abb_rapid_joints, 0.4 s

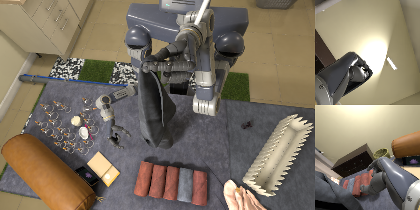R joints 23 16 11 105 58 -80 23, 521 -232 289, 32 87 -38, 94 -35 0, 34, tips 15 13 124, 15 80 125, 7 43 74, -10 41 66, -22 39 60. L joints -18 104 -21 88 -1 -89 120, 467 -47 872, 55 -79 28, -82 -57 0, 0, tips 11 -46 123, 21 -47 124, 6 -45 63, -10 -43 56, -22 -42 51. Torso joints 478. Camera 653 18 1135, -38 -13 -92, -16 99 -7
T_ROB_R: MoveAbsJ [22.9,16.5,10.9,104.8,58.4,-79.5,23.4], vmax, fine, tool0;
T_ROB_R: g_MoveTo 33.8;
T_ROB_R: Set_thumb [14.9,12.9,124.2];
T_ROB_R: Set_index [14.9,80.1,125.4];
T_ROB_R: Set_middle [6.7,43.3,74.1];
T_ROB_R: Set_ring [-9.7,40.6,65.9];
T_ROB_R: Set_little [-21.5,39.4,59.7];
T_ROB_L: MoveAbsJ [-17.9,103.9,-20.7,87.9,-0.6,-89.3,120.3], vmax, fine, tool0;
T_ROB_L: g_MoveTo 0.0;
T_ROB_L: Set_thumb [10.5,-45.9,122.8];
T_ROB_L: Set_index [20.6,-46.8,124.3];
T_ROB_L: Set_middle [6.3,-44.7,63.0];
T_ROB_L: Set_ring [-10.3,-42.9,55.7];
T_ROB_L: Set_little [-22.0,-42.0,50.7];
Set_torso [478.5];

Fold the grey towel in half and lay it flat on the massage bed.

T_ROB_R: MoveAbsJ [29.1,9.6,15.9,99.6,66.5,-82.2,9.2], vmax, fine, tool0;
T_ROB_R: g_MoveTo 33.6;
T_ROB_R: Set_index [15.3,80.0,125.4];
T_ROB_R: Set_middle [6.6,43.3,73.7];
T_ROB_R: Set_ring [-9.7,40.6,66.1];
T_ROB_R: Set_little [-21.2,39.5,58.8];
T_ROB_L: Set_thumb [16.3,-57.5,118.6];
T_ROB_L: Set_index [19.4,-35.5,118.9];
T_ROB_L: Set_middle [6.3,-44.5,63.2];
T_ROB_L: Set_ring [-10.5,-42.5,55.9];
T_ROB_L: Set_little [-21.4,-41.3,51.2];
